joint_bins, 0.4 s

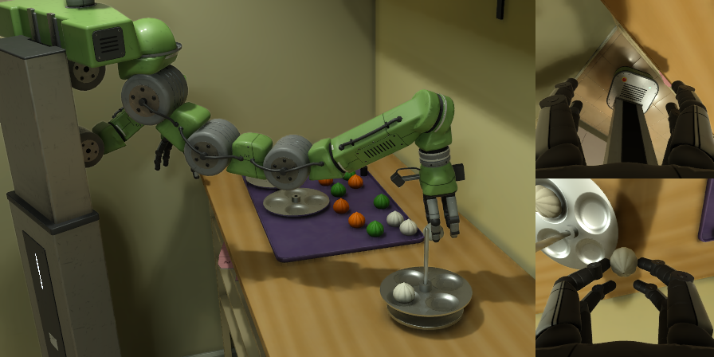R joints 55 47 23 50 124 146 19, 439 -690 983, 10 -8 -99, 66 75 1, 35, tips 19 -26 146, 18 25 146, -18 20 145, -18 -22 145. L joints -1 -59 90 86 110 160 -142, 344 192 901, 0 0 -100, 31 -95 0, 126, tips 18 74 147, 18 -74 147, -18 -74 147, -18 74 147. Torso joints 673. Base. Camera -632 -1531 1663, 55 74 -38, 78 -62 -6

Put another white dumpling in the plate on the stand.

146 167 86 104 165 78 151 41 128 128 128 128 128 128 128 128 128 128 128 128 129 128 128 127 128 128 128 255 128 128 128 128 128 128 128 128 128 128 128 128 128 128 128 128
